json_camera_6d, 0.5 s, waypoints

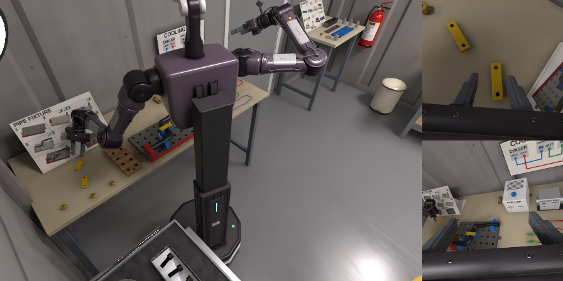R 142 -571 1380, -81 14 56, 50 -32 80, 110. L -720 72 1412, -14 97 18, -97 -17 18, 44. Base. Camera 1126, 0 -71 -70
{"right": {"position": [0.142, -0.571, 1.380], "rotation": [-0.295, -0.936, -0.192, 0.499, -0.322, 0.804], "gripper": 0.110}, "left": {"position": [-0.720, 0.072, 1.412], "rotation": [-0.204, 0.148, -0.968, -0.969, -0.172, 0.178], "gripper": 0.044}, "base": [0.000, 0.000, 0.000]}

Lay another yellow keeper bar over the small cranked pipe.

{"right": {"position": [0.142, -0.571, 1.380], "rotation": [-0.294, -0.936, -0.193, 0.499, -0.323, 0.804], "gripper": 0.110}, "left": {"position": [-0.735, 0.084, 1.407], "rotation": [-0.102, 0.164, -0.981, -0.992, -0.093, 0.088], "gripper": 0.044}, "base": [0.000, 0.000, 0.000]}
